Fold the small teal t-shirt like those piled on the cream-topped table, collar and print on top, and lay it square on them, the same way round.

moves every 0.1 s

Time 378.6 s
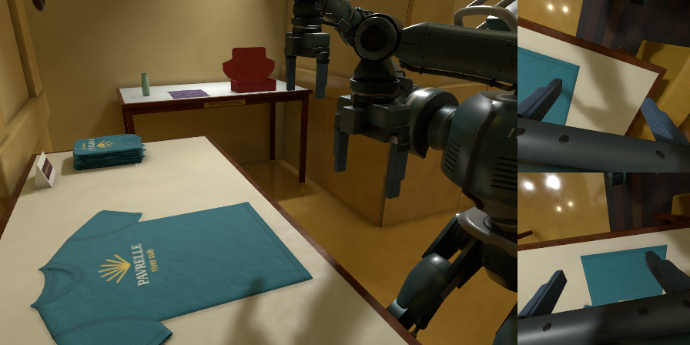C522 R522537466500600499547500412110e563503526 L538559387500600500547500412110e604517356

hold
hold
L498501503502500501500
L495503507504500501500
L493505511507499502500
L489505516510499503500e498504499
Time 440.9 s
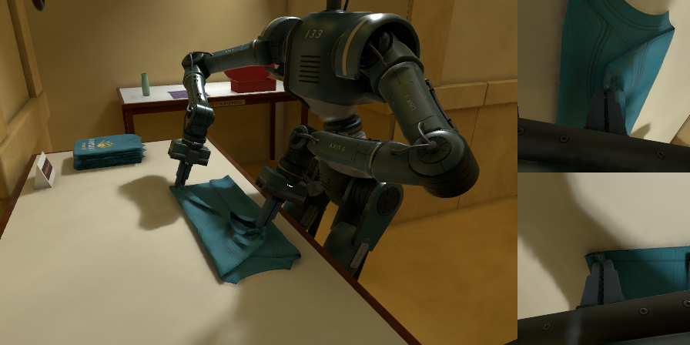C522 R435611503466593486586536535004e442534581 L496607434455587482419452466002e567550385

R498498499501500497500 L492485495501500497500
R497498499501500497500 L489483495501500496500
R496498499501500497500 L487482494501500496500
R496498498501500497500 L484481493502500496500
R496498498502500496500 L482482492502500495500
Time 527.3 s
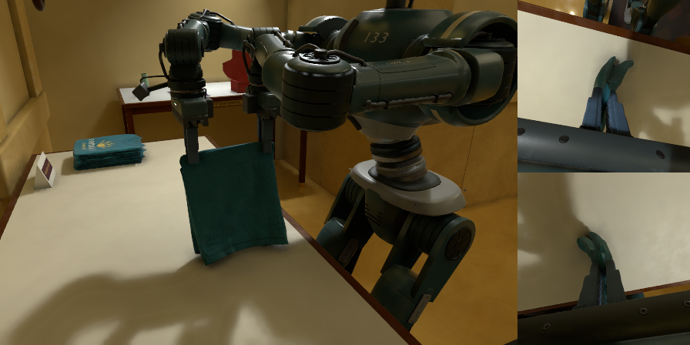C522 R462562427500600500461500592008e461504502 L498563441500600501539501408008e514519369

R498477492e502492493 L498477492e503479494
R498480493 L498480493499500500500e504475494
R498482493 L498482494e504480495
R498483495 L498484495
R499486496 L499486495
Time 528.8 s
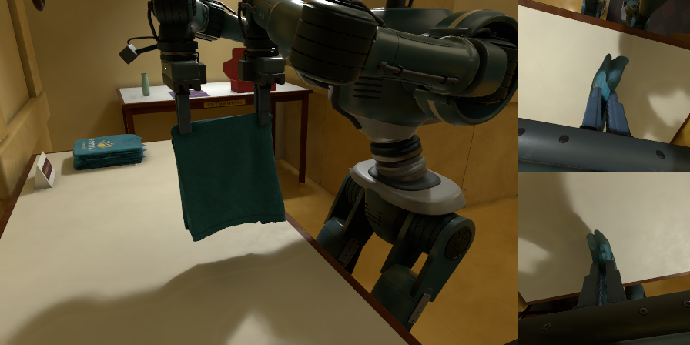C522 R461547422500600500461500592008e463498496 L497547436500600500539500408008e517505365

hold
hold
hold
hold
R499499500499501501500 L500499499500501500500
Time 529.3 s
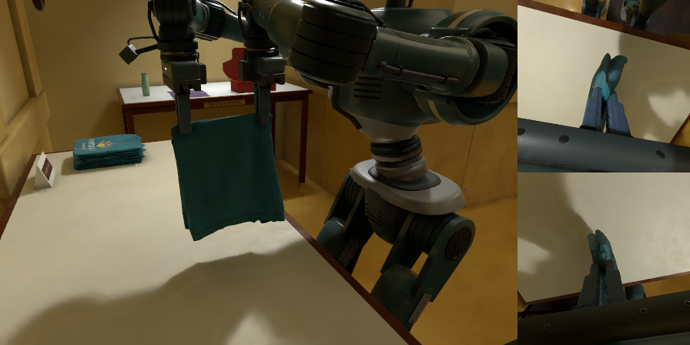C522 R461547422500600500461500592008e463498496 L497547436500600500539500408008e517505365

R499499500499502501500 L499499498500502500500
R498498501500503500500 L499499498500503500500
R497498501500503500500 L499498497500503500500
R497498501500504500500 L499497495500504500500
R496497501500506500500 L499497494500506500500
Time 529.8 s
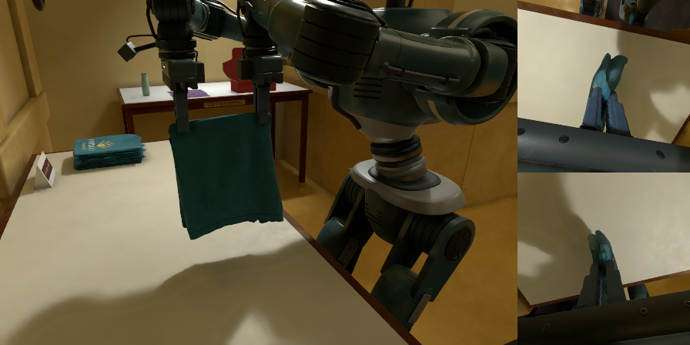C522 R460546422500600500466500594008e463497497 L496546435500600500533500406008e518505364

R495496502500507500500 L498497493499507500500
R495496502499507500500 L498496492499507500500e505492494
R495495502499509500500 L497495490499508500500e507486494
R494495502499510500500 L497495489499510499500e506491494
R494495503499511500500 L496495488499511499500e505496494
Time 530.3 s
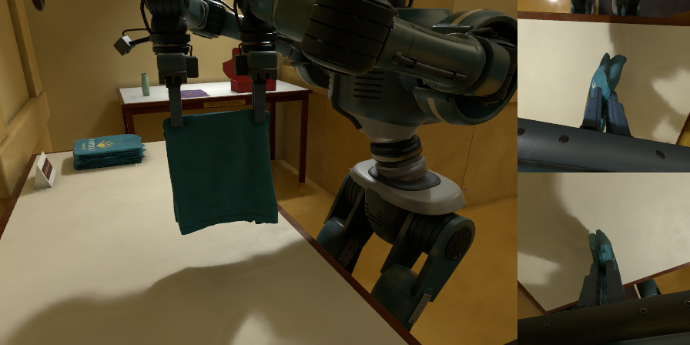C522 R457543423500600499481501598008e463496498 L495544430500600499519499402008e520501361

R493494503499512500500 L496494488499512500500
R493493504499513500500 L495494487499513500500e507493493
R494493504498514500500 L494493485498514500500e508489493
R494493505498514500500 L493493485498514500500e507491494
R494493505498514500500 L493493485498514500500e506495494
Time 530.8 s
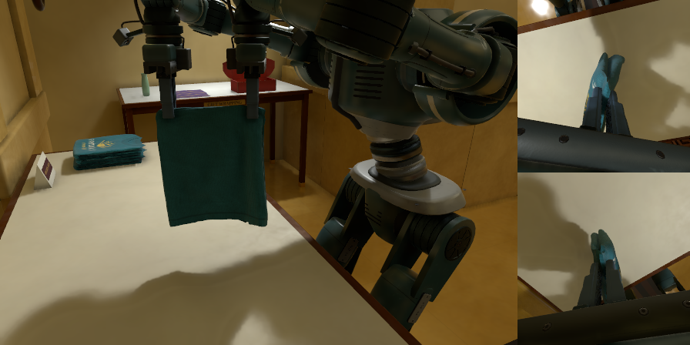C522 R453540425499600496506504600008e463495501 L492540422500600497494497400008e524498357

R495493504498515500500 L493493484498515500500e507493494
R496493504498515501500 L492493485498515501500e509488494
R497493505498515501500 L491493486498515501500e507492495
R497493505498515501500 L491493486498515501500e505497496
R497493505498515501500 L490493486498515501500e504498496
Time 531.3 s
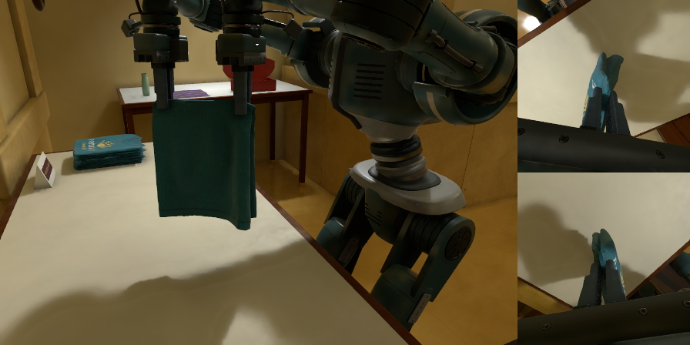C522 R451536428497600492534508594008e464492505 L487537414497600494466493406008e528494355

R498493505498515501500 L490493486497515501500e505494497
R499493505498515501500 L490493486497515501500e507489498
R500493504498515501500 L489493487497515501500e506493497
R500493504497515502500 L488493487497515502500e504497497
R500493504497515502500 L488493487498515502500
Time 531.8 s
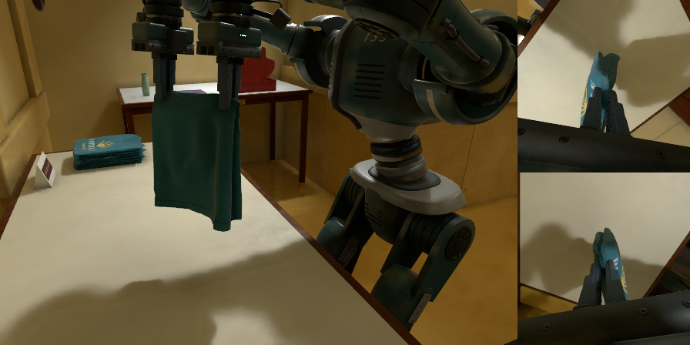C522 R451532430492599489559513580008e465490509 L482533406492599490441487420008e530491353

R501493503498515502500e504491506 L488493488498515502500
R502493503498515503500 L487493489497515503500
R502493503498514503500 L487494490497514503500
R502494503498513502500 L488494491498513503500
R502495502498512502500 L490495492498512503500
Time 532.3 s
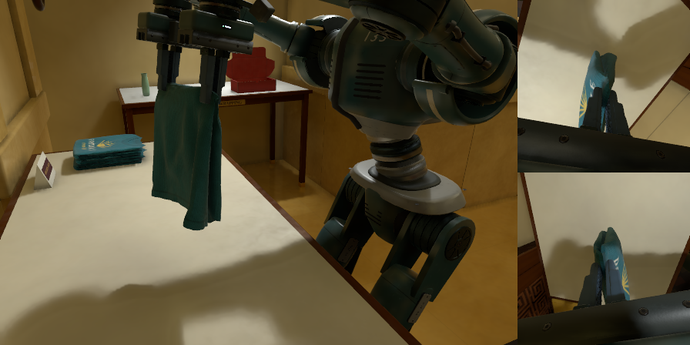C522 R451528432485598488578519560008e466486512 L475529400485598489422481440007e532492352

R502496501498511503500 L490495493498511502500
R502496501499510503500 L491495494499510502500
R502496501499509502500 L492496495499509502500
R502496500499508502500 L493497495499508502500
R502497500499507501500 L494497496499507502500
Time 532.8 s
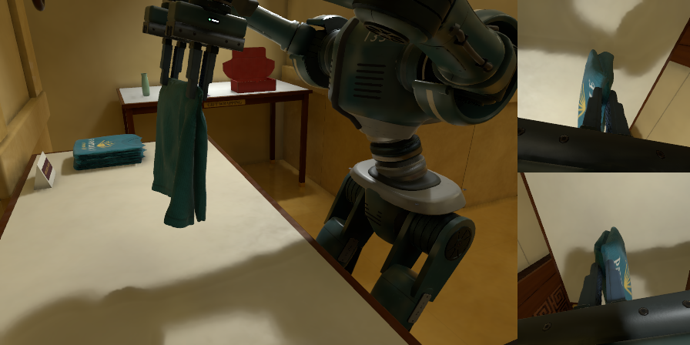C522 R453526432478597489586524544007e467483513 L470527397479597490414477455007e532492351

R502498500499505501500 L495498497499505502500
R501498500499504501500 L496498498499504501500
R501498501500503501500e503494500 L497498499500503501500
R501499501500502501500 L498499499500502501500
L499500499
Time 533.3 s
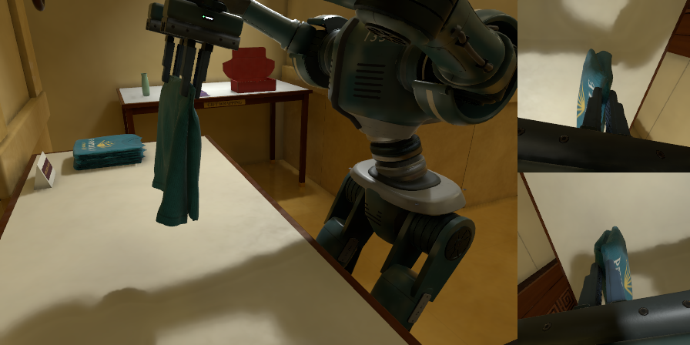C522 R453525432476597490589526538007e468481513 L468526396476597490411474462007e533493350

R499500500500501500500 L499500500500501500500
hold
R500500500
hold
hold
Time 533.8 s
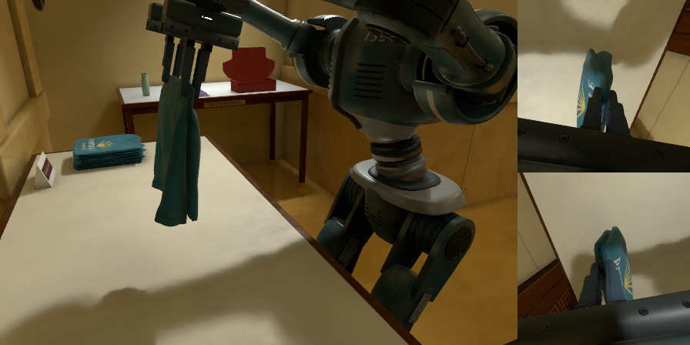C522 R453525432476597490589526537007e468481512 L468526396476597491411474463007e532493350

hold
hold
hold
hold
hold
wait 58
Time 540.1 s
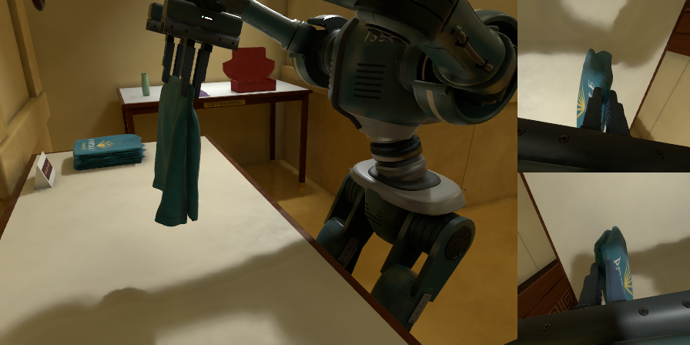C522 R453525432476597490589526537007e468481512 L468526396476597491411474463007e532493350

hold
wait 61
B500499500
B500496500
B500493500
B499491500
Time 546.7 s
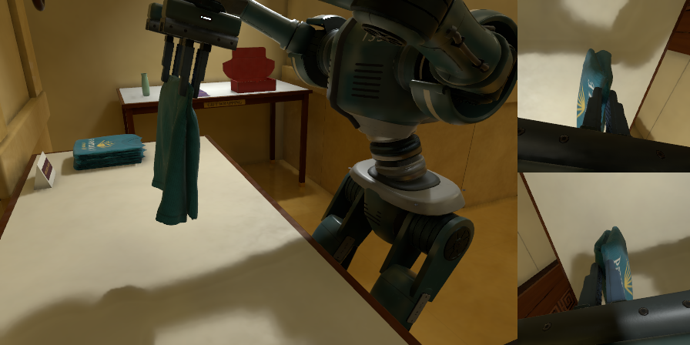C522 R452525434476597490589526537007e468481514 L467526397476597491411474463007e532493352

B499489499
B499487499
B499485500
L500500500 B499482500
B499480499
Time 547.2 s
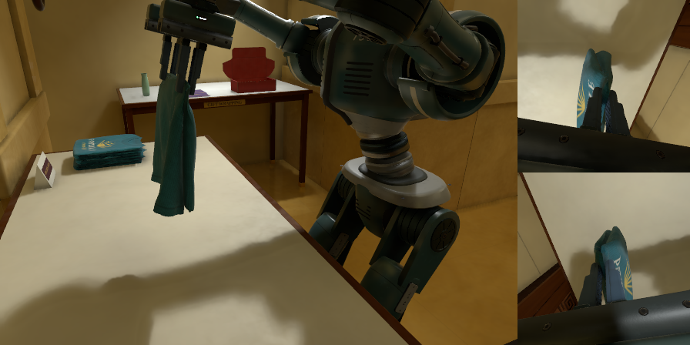C522 R450525441476597490589526537007e465481521 L465526404476597491411474463007e529493359

B499479499
B499477499
B499474500
B498473500
B498471499
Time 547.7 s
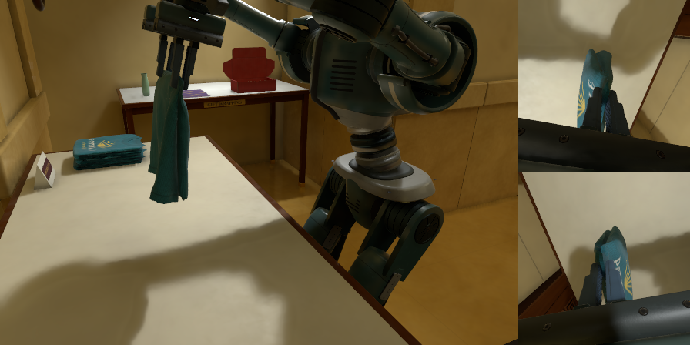C522 R445525455476597490589526537007e461481534 L459526419476597491411474463007e524493371

B498470499
B498468499
B498467499
B498466499
B498465499
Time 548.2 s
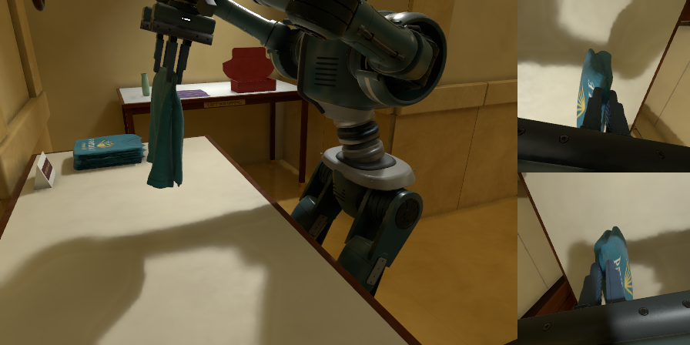C522 R438525473476597490589526537007e455481551 L453526436476597491411474463007e518493388

B498464499
B498463499
B498462499
B498461499
B497461499
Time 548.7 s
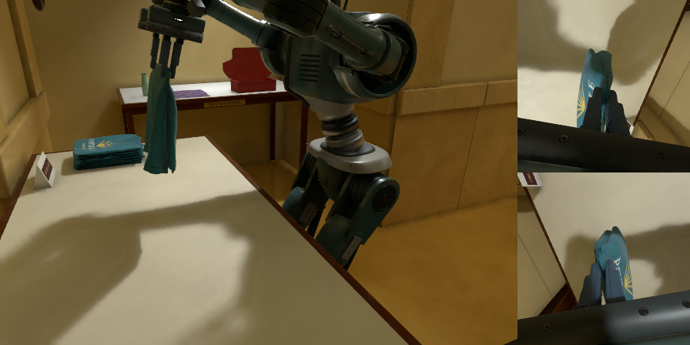C522 R431525493476597490589526536007e448481571 L445526456476597491410474464007e510493408

B497461499
B498460499
B498460499
B498460498
B498460498
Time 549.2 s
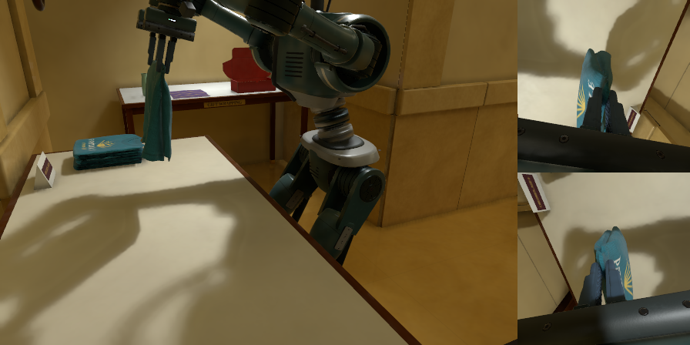C522 R423525515476597490590526536007e441481592 L437526478476597491410474464007e502493429

B498461499
B497461499
B497462499
B498463499
B498464499
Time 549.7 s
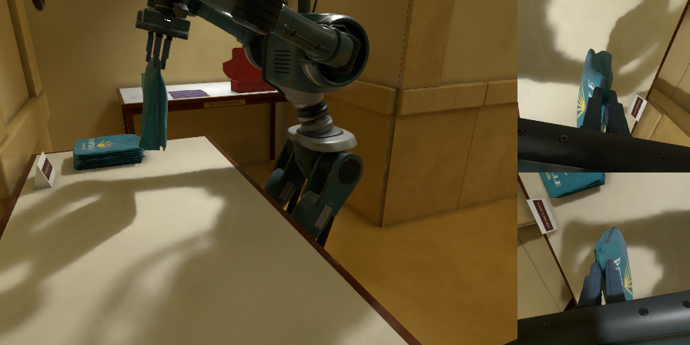C522 R416525535476597490590526535007e434481613 L430526498476597491410474465007e494493449

B498465499
B498465499
B498466499
B498468499
B498469499
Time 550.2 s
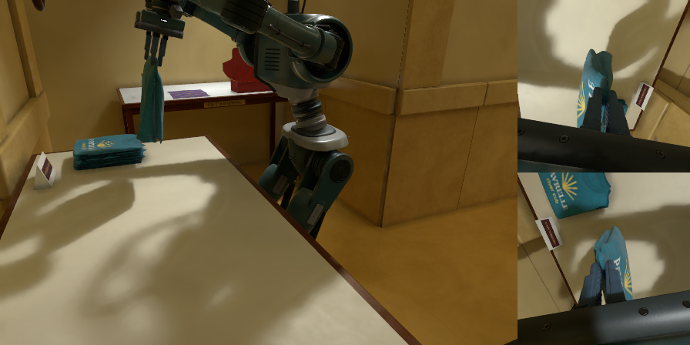C522 R410525553476597490590526535007e428481631 L424526516476597491410474465007e488493467

B498471499
B499472499
B499474499
B499476500
B498478500
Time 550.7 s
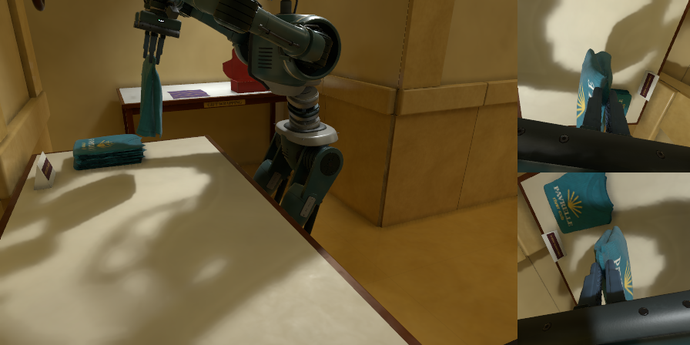C522 R405525567476597491590526535007e423481646 L419526530476597491410474465007e482493482

B498479499
B499482499
B499484500
B499486500
B500488500
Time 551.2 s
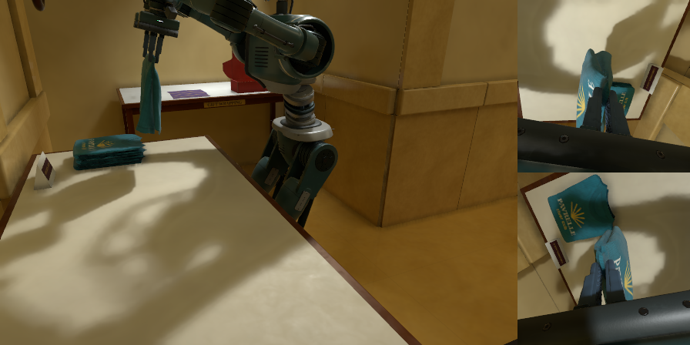C522 R402525576476597491590526535007e420481655 L416526539476597491410474465007e479493491

B500490499
B499492500
B499495500
B500497500
hold
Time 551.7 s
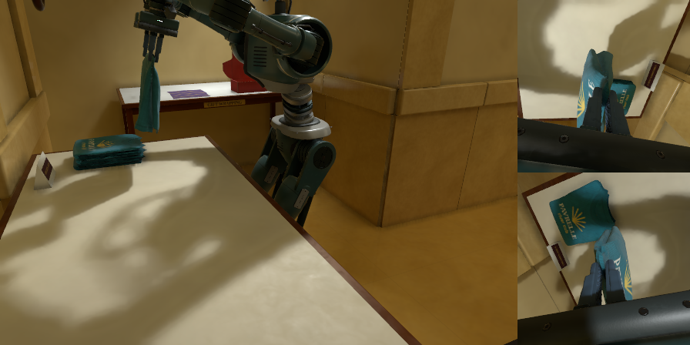C522 R401525579476597491590526535007e419481659 L415526542476597491410474465007e478493495

hold
B500499500
B500497500
B500496500
B500496500
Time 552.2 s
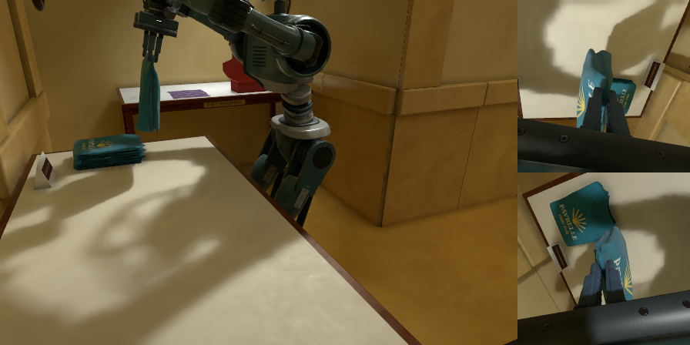C522 R400525580476597491590526535007e418481660 L414526543476597491410474465007e477493496

B499495500
B499494500
B500493499
B500492499
B500492500
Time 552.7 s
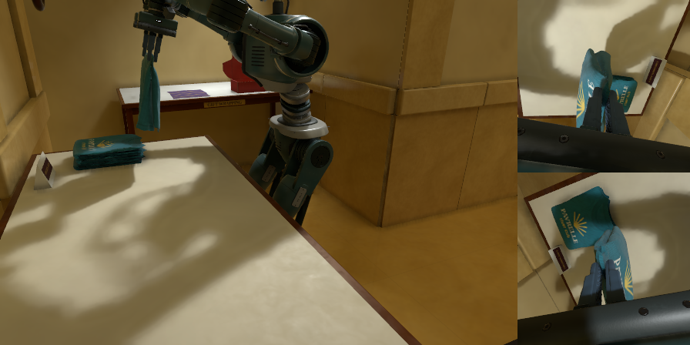C522 R399525584476597491590526534007e417481663 L413526547476597492410474466007e476493499

B499492500
B499491500
B499490500
B500490500
B500490499
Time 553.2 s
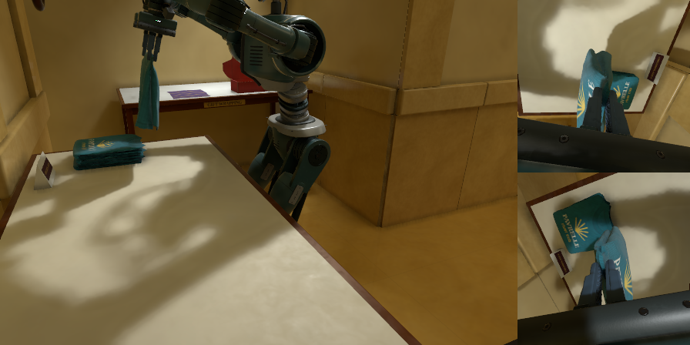C522 R398525589476597491590526534007e416481668 L411526552476597491410474466007e475493504

B499490499
B499489500
B499489500
B500489500
B500490500
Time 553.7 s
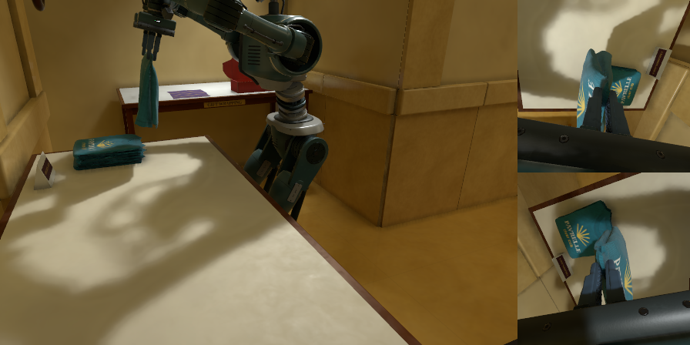C522 R396525595476597491590526534007e414481674 L409526558476597492410474466007e472493509

B499490500
B499490499
B499490499
B500491500
B500491500
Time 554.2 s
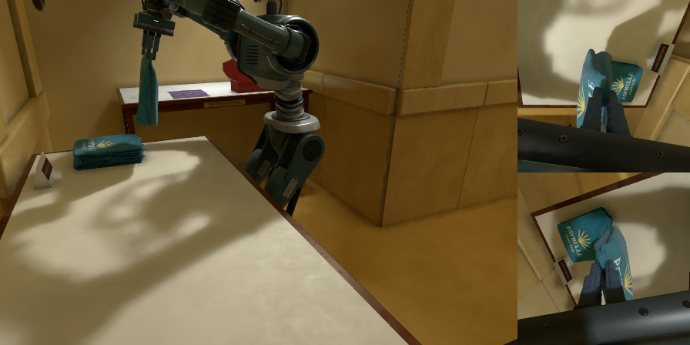C522 R394525600476597491590526534007e412481679 L407526563476597492410474466007e471493515

B500492500
B499493500
B499493500
B500494500
B500495500
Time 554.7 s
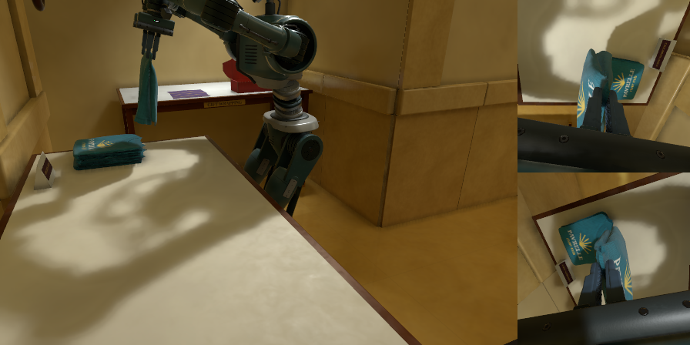C522 R393525604476597491590526534007e411481683 L406526566476597492410474466007e469493518

B500496500
B500496500
B500497500
hold
hold
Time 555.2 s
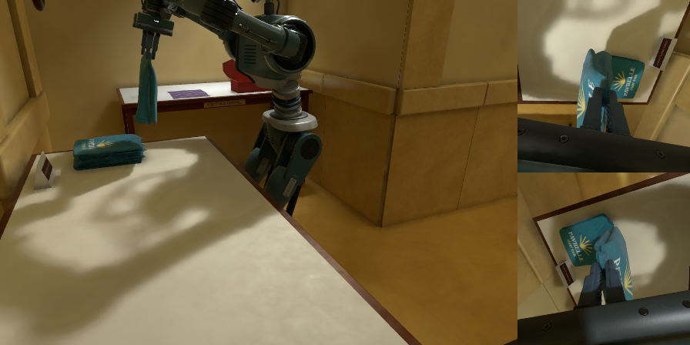C522 R392525605476597491590526534007e410481684 L406526568476597492410474466007e469493520

hold
hold
hold
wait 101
L500500501
R501500501 L501500501
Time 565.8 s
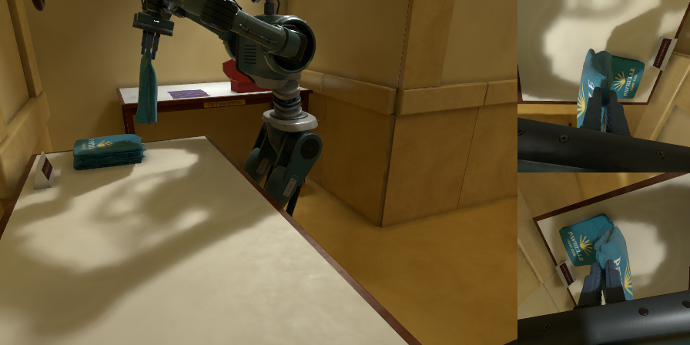C522 R392525605476597491590526534007e410481684 L406526568476597492410474466007e469493520

R501500503 L502500502
R502499504 L502500504
R502499505 L503500505
R502500505500499500500 L504499506500499500500
R503500506 L504499507
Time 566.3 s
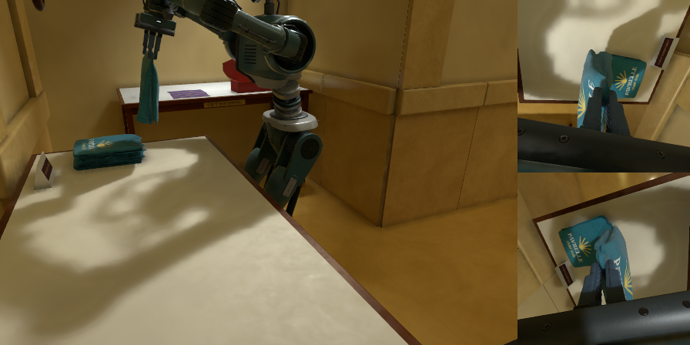C522 R393525607476597491590526535007e411482687 L407526570476597491410474465007e468492521

R504500508 L504500508
R504500508500499500500 L505500509500499500500
R504500508 L505500509
R503499508 L505500508
R503499507 L505500508
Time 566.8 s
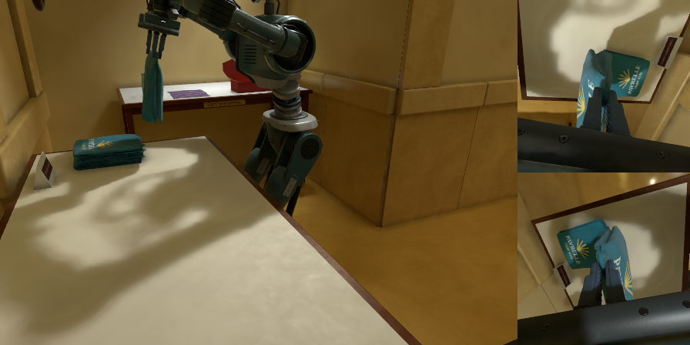C522 R395525611476596490589526536007e411482691 L409526575476597491410474464007e467492522

R503500507 L504500507499499500500
R503500506500499500500 L504500506
R502500505 L503500505
R502500504 L502500504
L501500503
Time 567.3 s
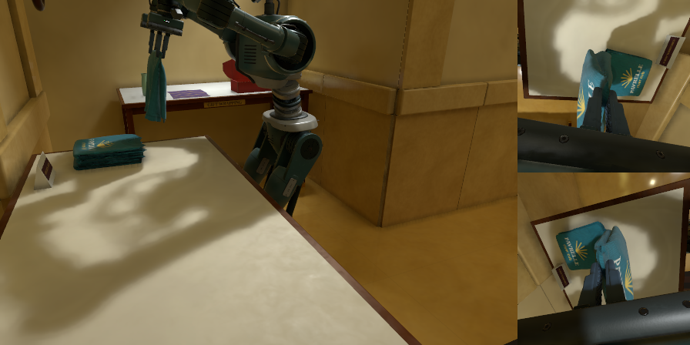C522 R396525614476596490589526537007e411483694 L411526578476596490411474463007e466491524

R501500502 L501500502
hold
hold
hold
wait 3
R500504500e501503500 L500504500e501503500
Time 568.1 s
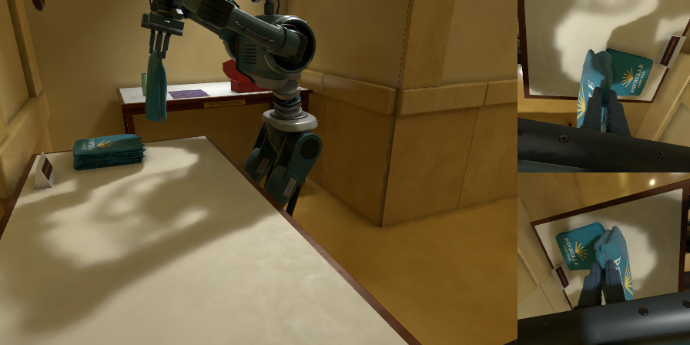C522 R397525615476596490589526537007e412483695 L411526578476596490411474463007e466491524

R500511500e501510500 L500511500e501510500
R500518500e500518500 L500518500e500518500
R499524500e499522500 L500524500e500522499
R500526500e499523500 L500526500e500523499
R500523500e500522500 L500523500e500522500
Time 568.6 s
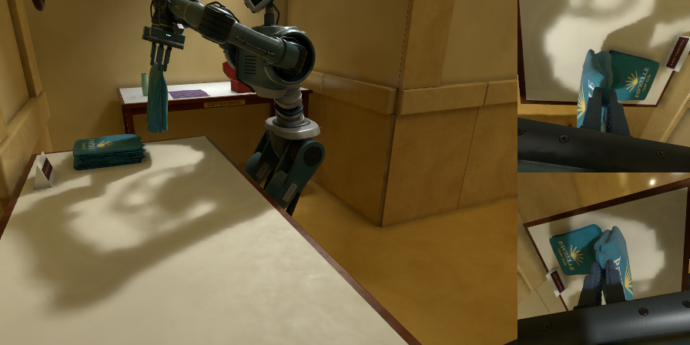C522 R397537615476596490589526537007e411492695 L411538578476597490411474463007e466500524

R500522500e500522500 L501522500e500522500
R500522500e500522500 L500522500e500522500
R500521500e500521500 L500521500e500521500
R500520500e500520500 L500520500e500521500
R500519500e500519500 L500519500e500520500
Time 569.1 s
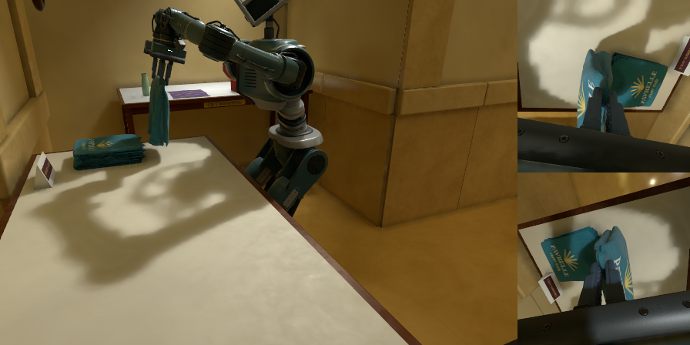C522 R397549615476596490589526537007e411504695 L412550578476597490411474463007e466512524

R500518500e500519500 L500518500e500519501
R500514500e501518500 L500514500e501517501
Re501510500 L500506500e501509501
hold
hold
